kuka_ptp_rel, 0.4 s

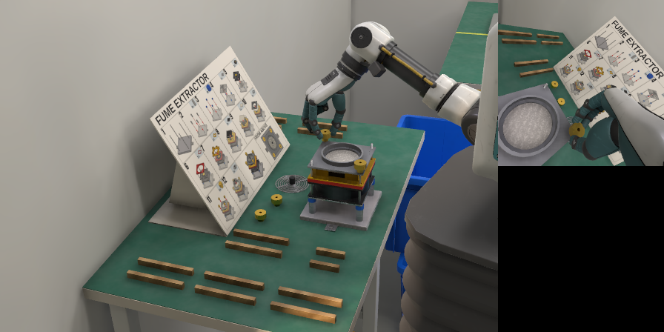R joints 24 23 93 50 -89 -37, 521 -284 160, -1 3 -100, 70 71 2, 16, tips 14 30 125, 24 60 126, 6 61 125, -10 43 56, -22 42 51. Torso joints 438. Base. Camera -214 909 893, 54 -67 -50, -80 -60 -6

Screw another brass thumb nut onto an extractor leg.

PTP_REL {A1 -3.00, A2 -1.52, A3 3.51, A4 -6.98, A5 3.87, A6 9.86}
GRIP(0.5)
